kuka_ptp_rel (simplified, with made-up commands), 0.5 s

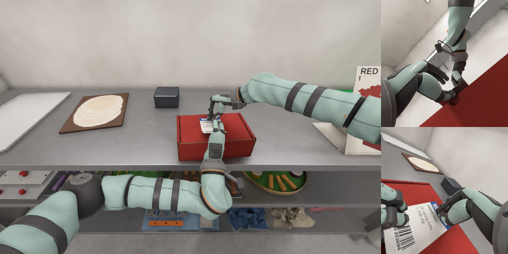R joints 103 52 -84 70 130 -43 7, 689 -74 959, 0 33 -94, 78 59 20, 0, tips 11 35 101, 20 39 105, 3 37 103. L joints 81 20 -79 95 -12 -110 131, 593 -80 978, 97 -8 -21, -21 2 -98, 27, tips 13 -18 104, 17 -58 105, 3 -58 105. Torso joints 159. Base. Head 0 24. Camera 214 0 1284, 79 0 -62, 0 -100 0

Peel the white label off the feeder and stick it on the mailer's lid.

R: PTP_REL {A1 0.99, A2 -0.02, A3 -2.08, A4 -0.11, A5 1.77, A6 1.16, A7 -1.31}
R: GRIP(0.4)
R: SET_thumb({thumb_x 1.1, thumb_y -0.1, thumb_z -0.8})
L: PTP_REL {A1 -0.53, A2 -0.18, A3 0.16, A4 1.05, A5 -0.10, A6 -0.88, A7 -0.52}
L: GRIP(11.3)
L: SET_thumb({thumb_x -0.4, thumb_y -1.5, thumb_z 0.2})
